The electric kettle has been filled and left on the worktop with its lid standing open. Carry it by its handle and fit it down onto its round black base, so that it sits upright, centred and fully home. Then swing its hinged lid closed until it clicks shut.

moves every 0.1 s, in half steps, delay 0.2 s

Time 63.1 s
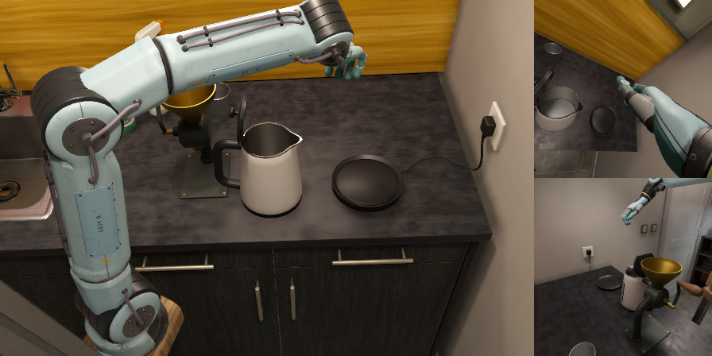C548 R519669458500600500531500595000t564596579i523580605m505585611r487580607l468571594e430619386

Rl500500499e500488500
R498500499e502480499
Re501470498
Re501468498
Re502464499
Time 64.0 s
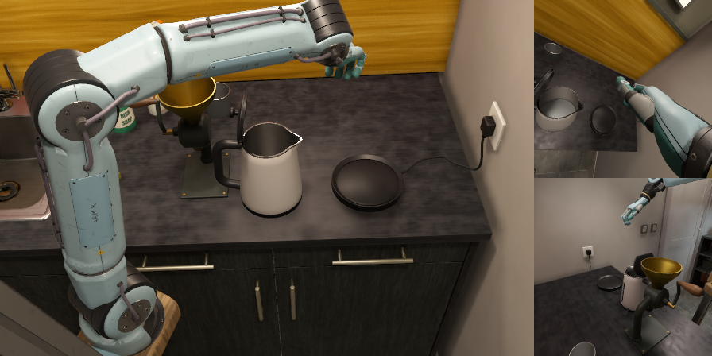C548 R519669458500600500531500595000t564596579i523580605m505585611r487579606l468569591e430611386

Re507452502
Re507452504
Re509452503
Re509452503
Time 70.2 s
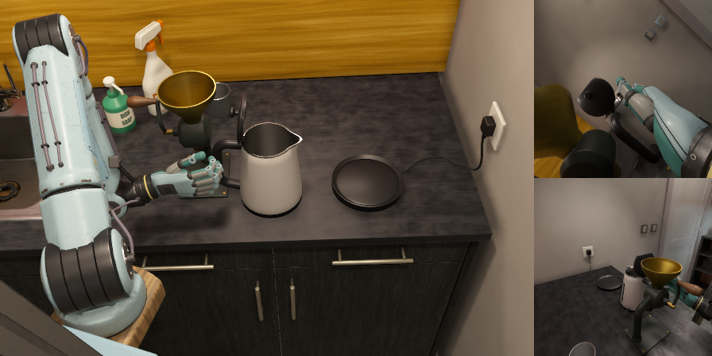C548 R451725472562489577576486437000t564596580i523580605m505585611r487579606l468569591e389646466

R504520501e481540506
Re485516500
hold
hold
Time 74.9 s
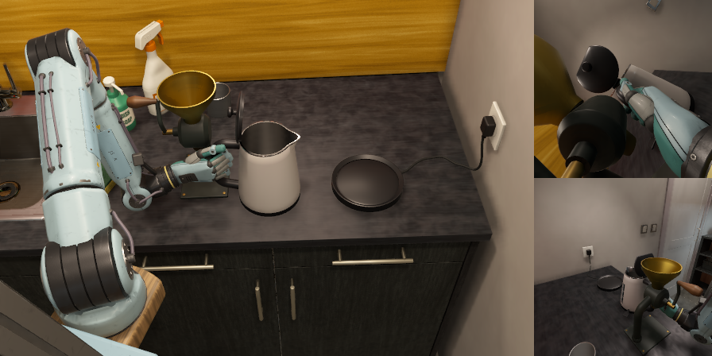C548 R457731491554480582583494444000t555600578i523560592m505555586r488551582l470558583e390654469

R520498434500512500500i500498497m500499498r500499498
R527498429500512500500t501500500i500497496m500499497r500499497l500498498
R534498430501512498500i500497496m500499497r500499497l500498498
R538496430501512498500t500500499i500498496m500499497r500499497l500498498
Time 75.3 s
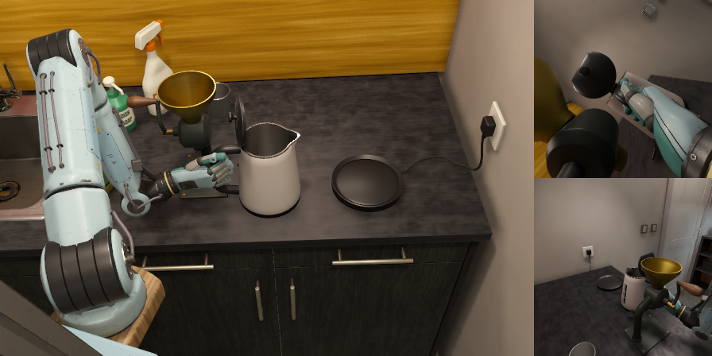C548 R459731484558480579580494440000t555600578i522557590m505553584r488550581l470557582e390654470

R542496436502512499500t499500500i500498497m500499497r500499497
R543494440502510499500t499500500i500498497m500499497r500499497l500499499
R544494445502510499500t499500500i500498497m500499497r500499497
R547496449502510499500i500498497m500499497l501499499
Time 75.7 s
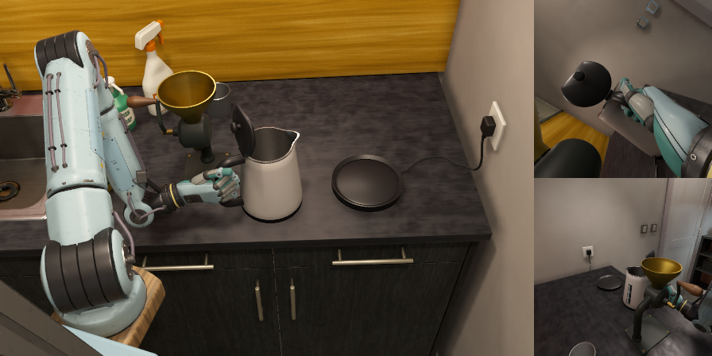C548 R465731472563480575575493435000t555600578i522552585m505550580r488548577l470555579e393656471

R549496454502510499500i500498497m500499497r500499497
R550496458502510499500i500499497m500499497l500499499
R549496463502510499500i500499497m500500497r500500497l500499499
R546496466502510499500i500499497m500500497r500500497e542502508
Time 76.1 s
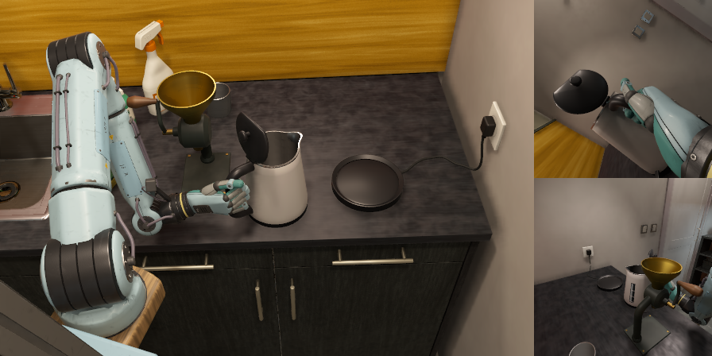C548 R472731463567480571572493430000t554600578i522548582m505546577r488546573l470554579e398658473

R538496472i500499497m500500497r500500497l500499499
R527496479502506501500i500499497m500500497r500500497l500499499
R516496489i500499497m500500497r500500498
Ri500499497m500500497r500500498l500499499
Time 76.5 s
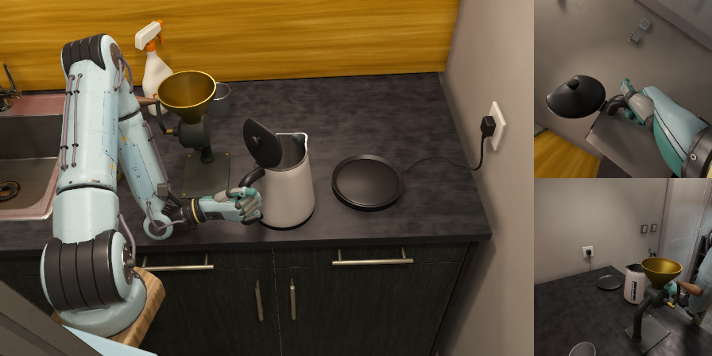C548 R480731457571479568568492427000t554600578i522545579m505543573r488544570l470554578e404660474

R501496498m500500497r500500498
Ri500499497m500500497r500500498
Rm500500497r500500498l500499499
hold
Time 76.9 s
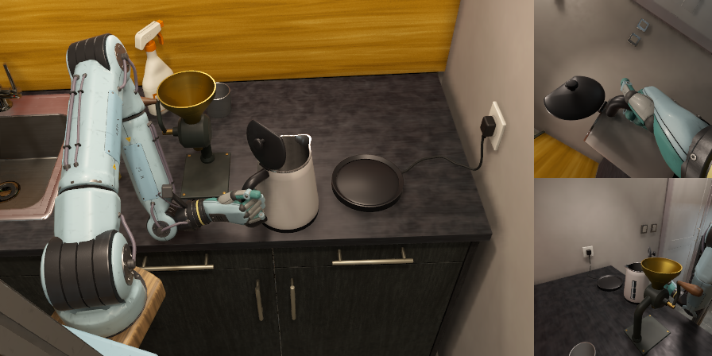C548 R482731455572479567567492426000t554600578i522544577m505542571r488542569l470553577e406661474

R502488499502500499500i500499498r500500498
R504480501501500496500m500500498
R507460504502500493500
R512442507503500489500r500500498
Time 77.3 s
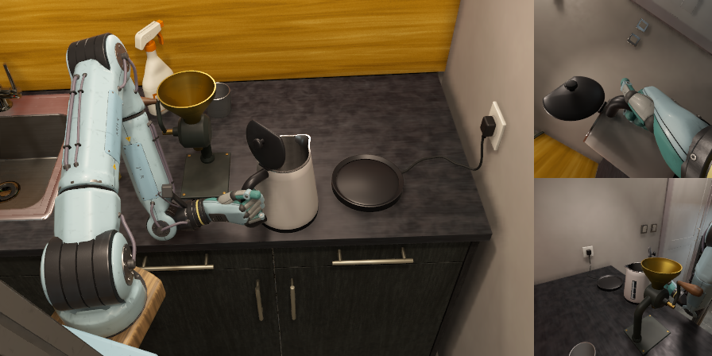C548 R482731455572479566566493426000t554600578i522543576m505541570r488541568l470552576e406660474

R522420510505500488500
R537404514505496488500
R557402517503490491500m500500497r500501498
R577410519504484493500i500500497r500501498
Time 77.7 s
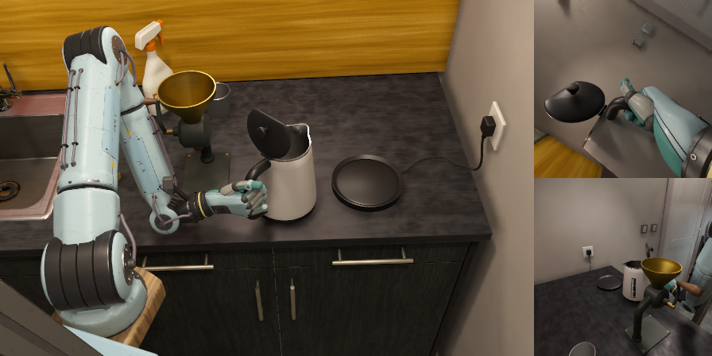C548 R484723457571477566566490426000t554600578i522542578m505540570r488540567l470552576e407654472

R594430520505478494500
R608448520505472496500i500500497
R618472519504466499500r500501498
R623492516504460499500
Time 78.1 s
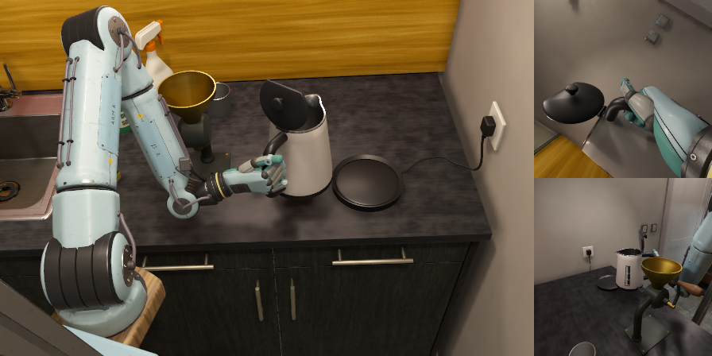C548 R496708461565475572572488431000t554600578i522541577m505539569r488539566l470552576e413641467

R625514513504458499500i500500497r500501498
R626526509504456499500
R620538504504458499500e624600509
R615544500504458499500e621604502
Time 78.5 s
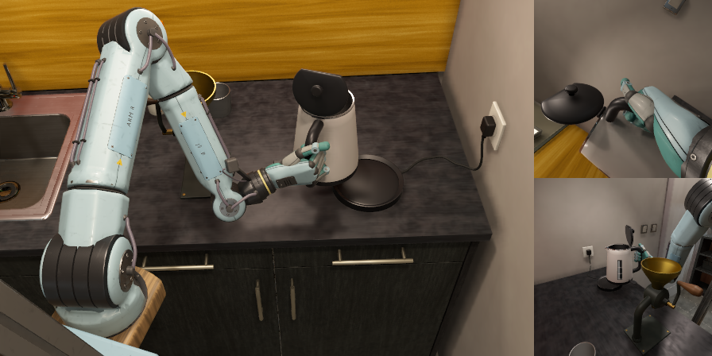C548 R517706465547474585585488449000t554600578i522541577m505539569r489539566l470552576e431646468

R597546497504464499500r500501498
R580540495504470499500
R555528494504478501500
R534516494504486501500
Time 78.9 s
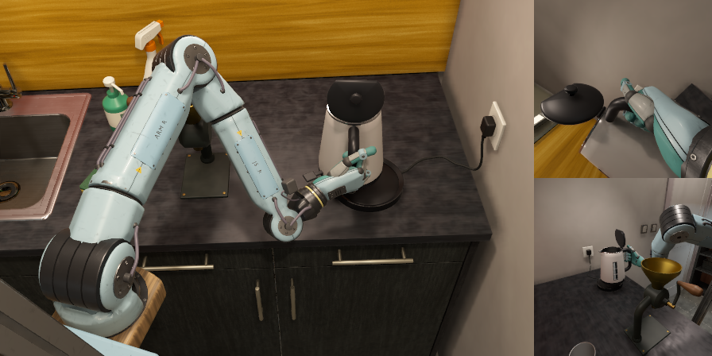C548 R536714466524474594595488472000t554600578i522541576m505539569r489539565l470552576e452663469

R515504495504492501500
hold
hold
R498494501506500500500r500501498
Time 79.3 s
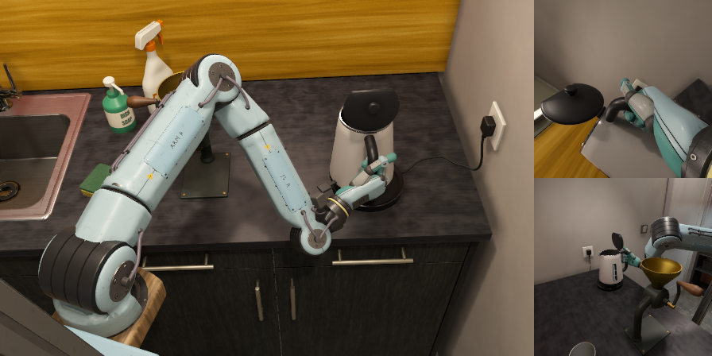C548 R544719465514475596598488482000t554600578i522541576m505539568r489539565l470552576e461671467

hold
R498494501508500500500
R504496499
R512500499
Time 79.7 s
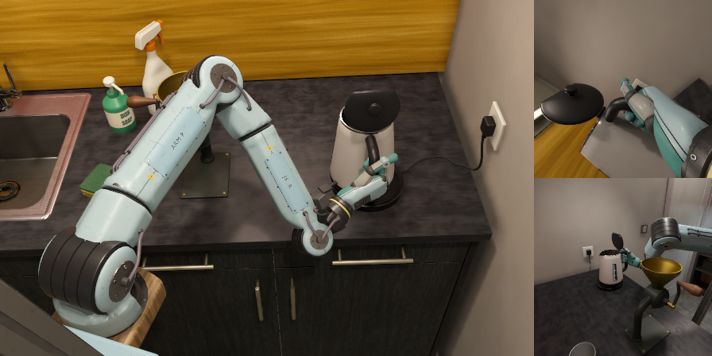C548 R544719465514474596598488483000t554600578i522541576m505539568r489538565l470552576e461671467

R522504498507500502500e513514496
R527508498i500500497
R520512498
R512514499
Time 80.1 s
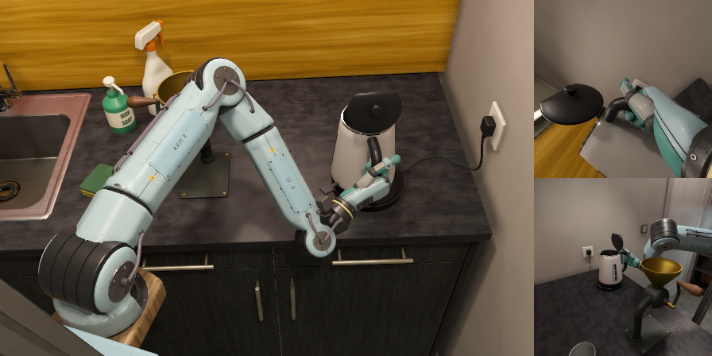C548 R546721465514473595598489483000t554600578i522541576m505539568r489538565l470552576e463673466

R502514499
R498512501504500501500
R496508501502500499500
R498504499m500501498r500501498
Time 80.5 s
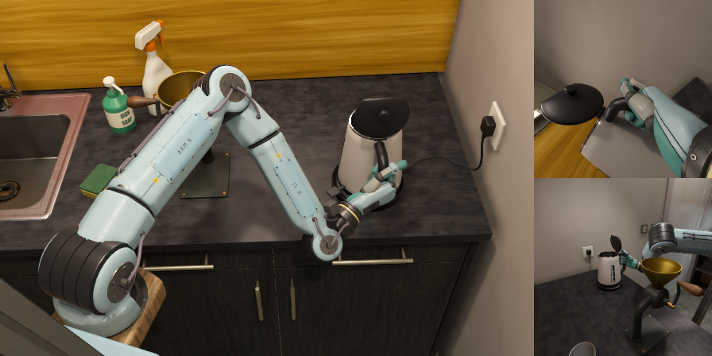C548 R549724465514473595598489483000t554600578i522541576m505539568r489538565l470552576e465677465

R498498499502500499500
hold
hold
R497502497500500500500i500500498m500500498r500500498
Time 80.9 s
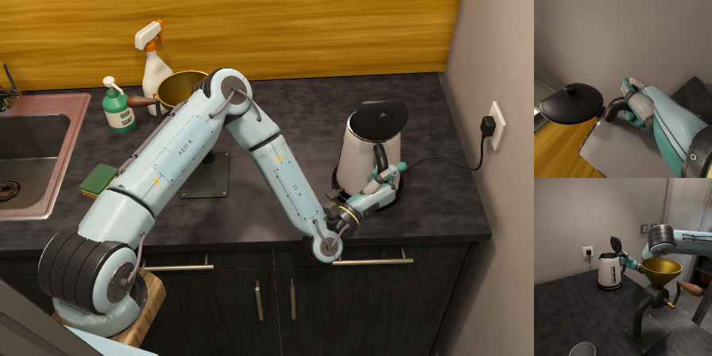C548 R549726465514474596598489483000t554600578i522541576m505539568r489538565l470552576e466678465

Ri500500509m500499504r500500499
R497500497500500500500t501502499i500529539m500508534r500500515l500501504
Ri502572540m500553558r499525549l499512519
Rt501503497i505598507m499602536r496578549l494542524
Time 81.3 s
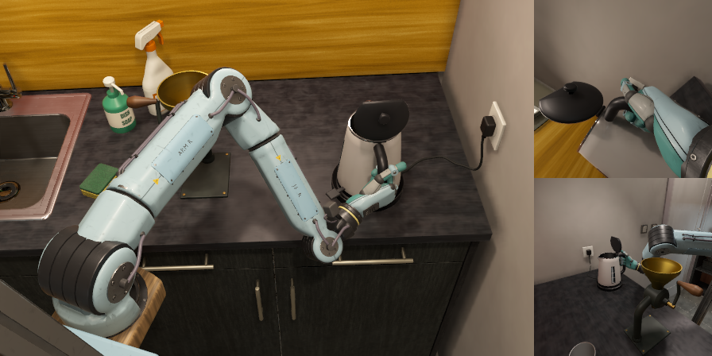C548 R549726466514475596598489483000t554600578i522540578m505538569r489538565l470552576e465678466

Rt500502498m499599502r494599518l492561509
Rr495576487l493552492
Ri501509491m500517488l496529485
Rm500510490r499510491l498511491
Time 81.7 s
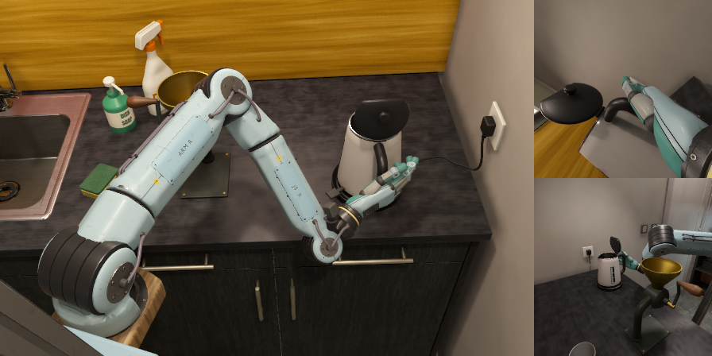C548 R549726465514475596598489483014t556603575i526634606m504630620r485608620l465592602e466678466

Rr499507493l499505495
R498494494m500505495
R498488486r500503497
R502474479498502501500t501500499
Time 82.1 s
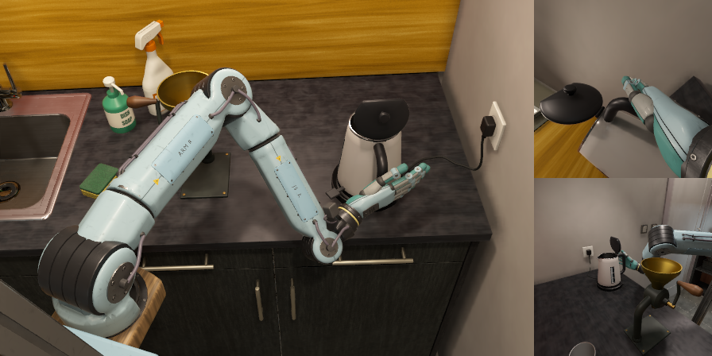C548 R549726465514475596598489483029t555604575i526643597m504652603r483642600l460622586e466678465

R507456475497504503500
R513432480493508506500e482442501
R517412487490512507500e468418499
R522394496484514511500e448398501
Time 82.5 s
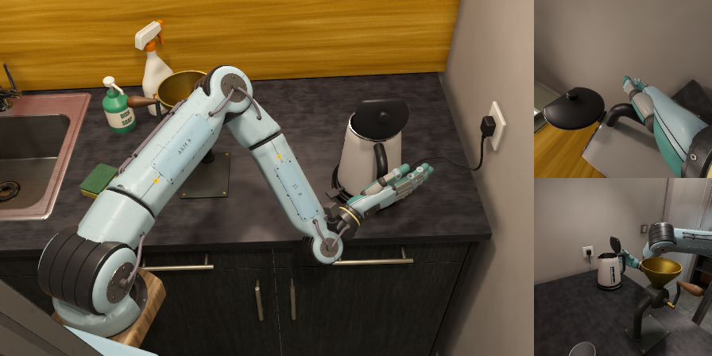C548 R550723462515476596598489482029t556604574i526643597m504653602r482645597l460623585e466675465

R524386505483516511500
R523386520483516511500
R517394537484514511500e425390487
R511404557486510510500e421404486
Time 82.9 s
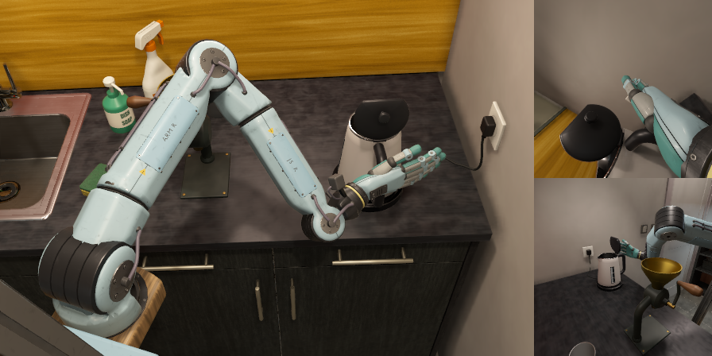C548 R554707461523485596597494475029t556604574i526643597m504653602r482645597l460623585e459659465

R506416576486506510500e421418486
R501432587490502509500e428438490
R498446592492500509500e440458493
R495464591
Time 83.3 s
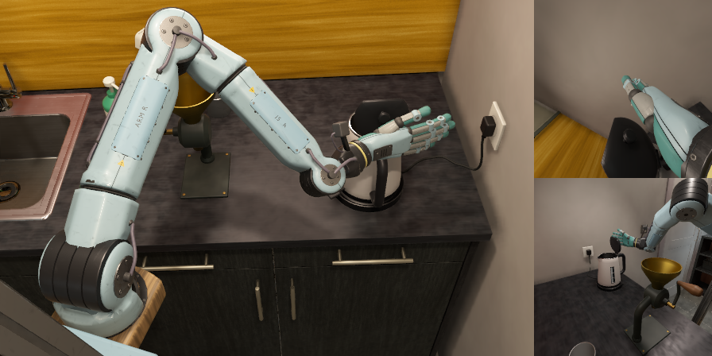C548 R557690471530495595595498469029t556604574i526643597m504653602r482645597l460623585e445641462

R494478587
R495494581
R494506579e475524520
R495520574e480536525
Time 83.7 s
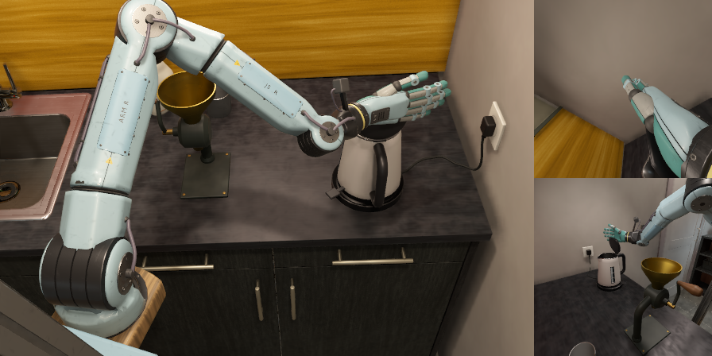C548 R557683487530500595595500470029t556604574i526643597m504653602r482645597l460623585e437635462

R495530568e483544528
R496538557500502500500
R497542545
R497542532
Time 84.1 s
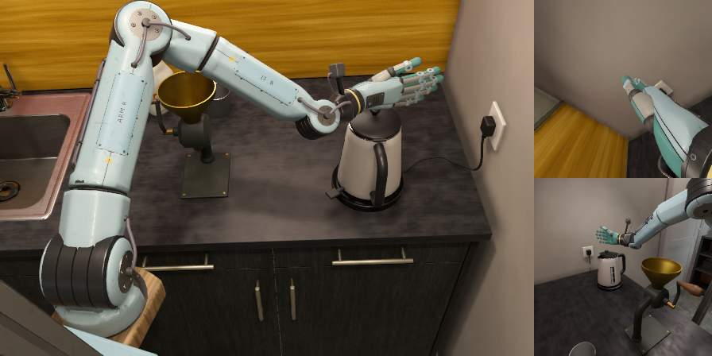C548 R557686501530500595595500470029t556604574i526643597m504653602r482645597l460623585e433641465

R497542520
R498536509
R499530502
R498528501e501526510
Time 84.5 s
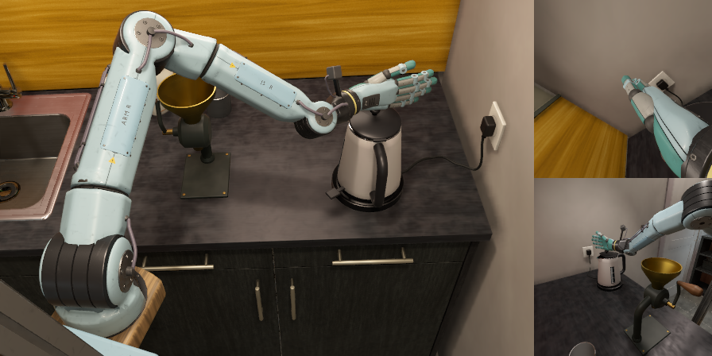C548 R557694508531500595595500469029t556604574i526643597m504653602r482645597l460623585e433648469

R498528499
R498526499
hold
hold
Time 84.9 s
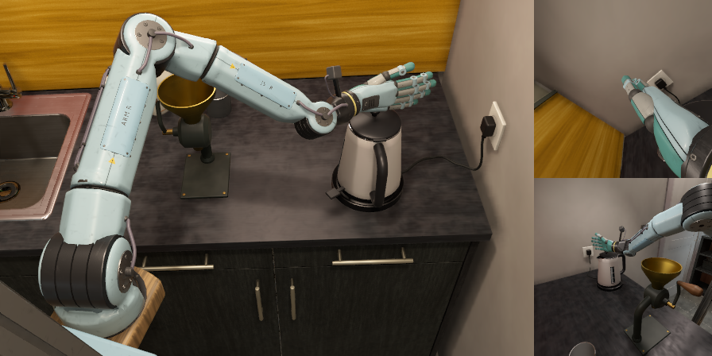C548 R557696508531504595595499469029t556604574i526643597m504653602r482645597l460623585e433649469

hold
hold
R497512497
R496500495
R497478488
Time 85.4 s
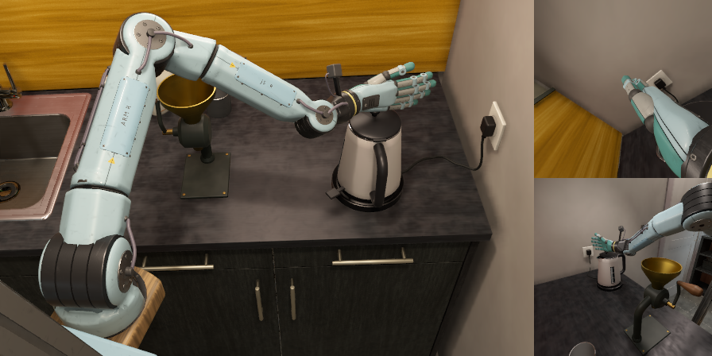C548 R557696509531507595595499469029t556604574i526643597m504653602r482645597l460623585e433649469

R498456478e499478490
R501434454e498456480
R501422433e502440470
R502424414e508432462
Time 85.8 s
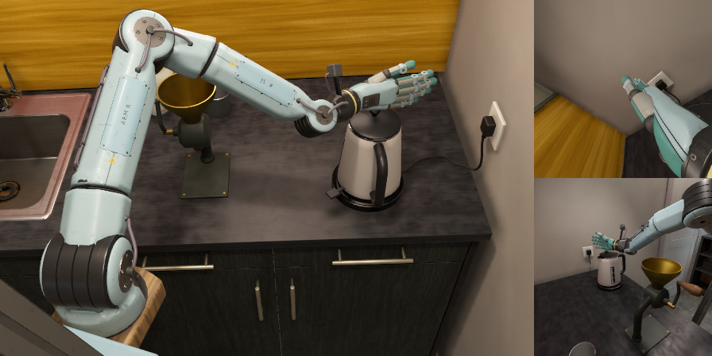C548 R557692506531502595595500469029t556604574i526643597m504653602r482645597l460623585e433646468

R501432406e512436461
R502448416
R502460435
R499478463
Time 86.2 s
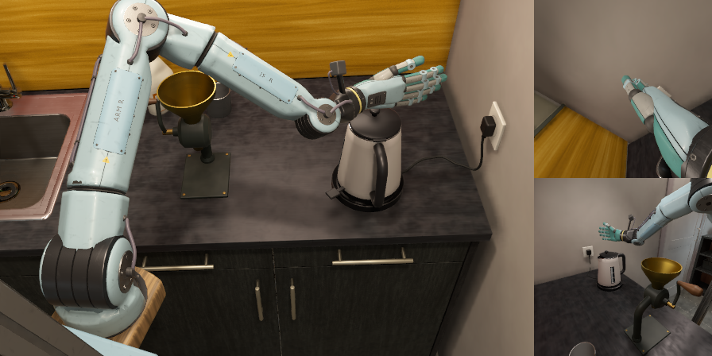C548 R557680492531500595595500469029t556604574i526643597m504653602r482645597l460623585e433635462

hold
R498496494
hold
hold
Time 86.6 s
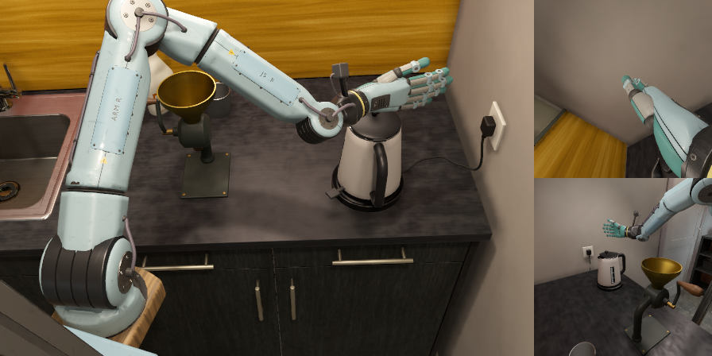C548 R557676486531500595595500469029t556604574i526643597m504653602r482645597l460623585e435630458

hold
hold
hold
hold
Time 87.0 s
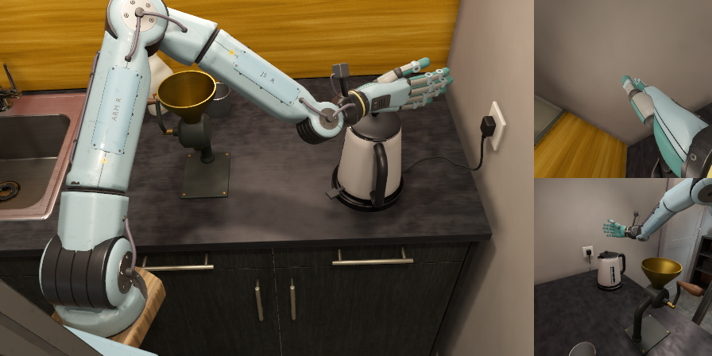C548 R557676486531500595595500469029t556604574i526643597m504653602r482645597l460623585e435630458

hold
hold
hold
hold
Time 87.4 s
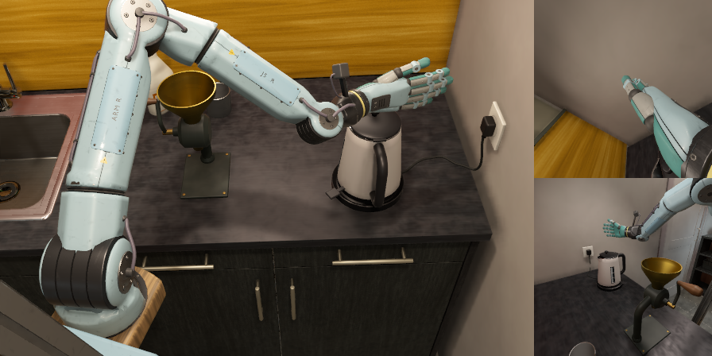C548 R557676486531500595595500469029t556604574i526643597m504653602r482645597l460623585e435630458

done
